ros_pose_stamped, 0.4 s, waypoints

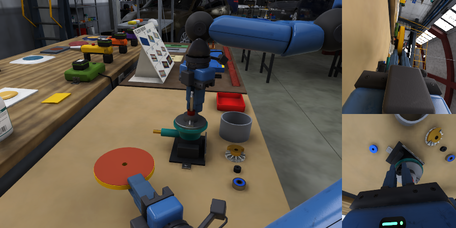R 515 -97 123, 0 0 -100, -89 46 0, 18. L 523 230 95, 80 -59 0, 0 0 100, 10. Base. Camera 336 523 416, 34 -83 -44, -92 -39 1
right_pose: {position: {x: 0.5146, y: -0.0974, z: 0.1227}, orientation: {x: -0.518, y: 0.855, z: 0.000, w: 0.001}}
right_gripper: {position: 0.0179}
left_pose: {position: {x: 0.5230, y: 0.2301, z: 0.0950}, orientation: {x: 0.630, y: 0.319, z: 0.319, w: 0.632}}
left_gripper: {position: 0.0103}
base: {forward: 0.0000, left: 0.0000, turn_left: 0.000}

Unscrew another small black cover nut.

right_pose: {position: {x: 0.5194, y: -0.0985, z: 0.1224}, orientation: {x: -0.710, y: 0.704, z: 0.000, w: 0.001}}
right_gripper: {position: 0.0115}
left_pose: {position: {x: 0.5233, y: 0.2299, z: 0.0956}, orientation: {x: 0.629, y: 0.318, z: 0.319, w: 0.633}}
left_gripper: {position: 0.0000}
base: {forward: -0.0004, left: 0.0003, turn_left: 0.000}
